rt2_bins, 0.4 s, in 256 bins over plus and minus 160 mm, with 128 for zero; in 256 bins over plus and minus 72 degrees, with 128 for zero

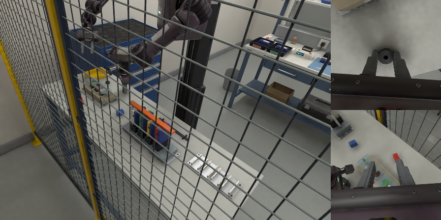R 519 -155 1104, 19 72 -67, 97 -25 0, 40. L 325 -94 855, 0 0 -100, 1 -100 0, 28. Base. Camera 557 1076 1651, -33 -71 -62, -93 35 9

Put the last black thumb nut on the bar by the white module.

0 128 128 128 128 128 128 163 128 128 170 128 128 128 213 128 128 128
